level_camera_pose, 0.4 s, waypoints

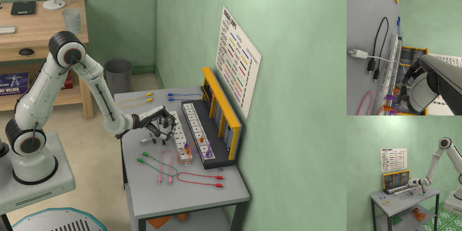R 57 1145 1214, 85 48 -22, 34 -18 92, 0, tips 25 51 154, 28 79 157, 9 64 89, -15 61 79, -32 60 72. Base. Camera 2033, 3 65 76, 100 -4 0
R514786553585548478534482592000t500500500i500500500m500500500r500500500l500500500 B500500500

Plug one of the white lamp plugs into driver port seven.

R522784552575545451558491581000t502514494i502486492m500501500r500500499l501499500
